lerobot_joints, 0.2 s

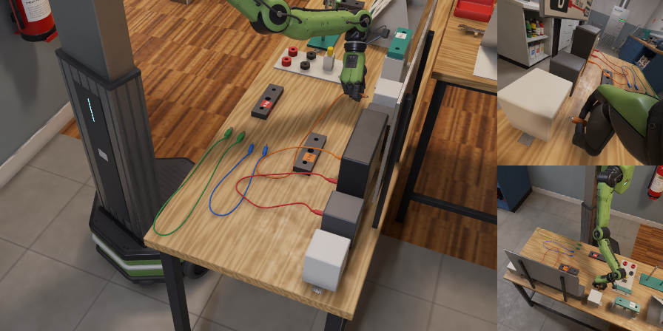R joints 25 35 48 -98 145, 394 -577 40, 13 -23 -97, -95 -31 -6, 1, tips 17 34 107, 19 57 107, 7 44 64, -10 42 57. Torso joints 799. Base. Camera -776 -1208 1042, 52 48 -71, 68 -73 0
{"j1.pos": 25.5, "j2.pos": 35.1, "j3.pos": 48.1, "j4.pos": -98.1, "j5.pos": 144.7, "grip.pos": 1, "thumb_x.pos": 17.3, "thumb_y.pos": 34.4, "thumb_z.pos": 106.6, "index_x.pos": 18.9, "index_y.pos": 56.5, "index_z.pos": 107.3, "middle_x.pos": 6.7, "middle_y.pos": 44.3, "middle_z.pos": 64.3, "ring_x.pos": -10.1, "ring_y.pos": 42.4, "ring_z.pos": 57.3, "t1.pos": 799.4, "forward.pos": 0.0, "left.pos": 0.0, "turn_left.pos": 0.0}

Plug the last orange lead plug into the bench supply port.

{"j1.pos": 27.6, "j2.pos": 35.6, "j3.pos": 44.3, "j4.pos": -95.9, "j5.pos": 143.0, "grip.pos": 0, "thumb_x.pos": 18.3, "thumb_y.pos": 38.4, "thumb_z.pos": 104.6, "index_x.pos": 18.7, "index_y.pos": 53.6, "index_z.pos": 105.8, "middle_x.pos": 6.7, "middle_y.pos": 44.3, "middle_z.pos": 64.4, "ring_x.pos": -10.1, "ring_y.pos": 42.4, "ring_z.pos": 57.4, "t1.pos": 799.4, "forward.pos": 0.0, "left.pos": 0.0, "turn_left.pos": 0.0}
